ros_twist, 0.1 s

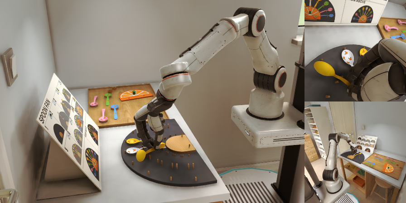R 625 312 55, -16 6 -98, 66 -74 -16, 0, tips 22 58 175, 33 79 177, 9 77 176, -14 58 82, -31 59 75. Base. Camera 732 1252 627, -10 -91 -39, -99 12 -2

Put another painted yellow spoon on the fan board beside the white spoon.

twist: {linear: {x: -0.025, y: 0.001, z: 0.004}, angular: {x: -0.17, y: -0.36, z: -0.38}}
gripper: {position: 0.000}
thumb: {thumb_x: 0.000, thumb_y: 0.000, thumb_z: 0.000}
index: {index_x: 0.000, index_y: 0.000, index_z: 0.000}
middle: {middle_x: 0.000, middle_y: 0.000, middle_z: 0.000}
ring: {ring_x: 0.002, ring_y: 0.009, ring_z: -0.009}
little: {little_x: 0.000, little_y: 0.000, little_z: 0.000}
cmd_vel: {linear: {x: 0.000, y: 0.000}, angular: {z: 0.00}}
